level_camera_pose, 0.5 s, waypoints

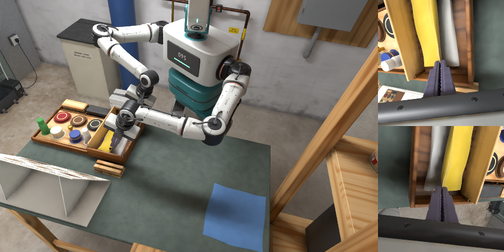R -223 835 839, -39 92 7, -90 -40 20, 3. L -269 833 657, -39 91 12, 89 41 -21, 3. Base. Camera 898, 5 73 69, 100 -7 0
R444709460461592507410460520003 L433708414461591512589541479003 B500500500

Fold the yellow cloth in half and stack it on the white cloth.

R448714459461592507410460520004 L436713413461591512589540479004
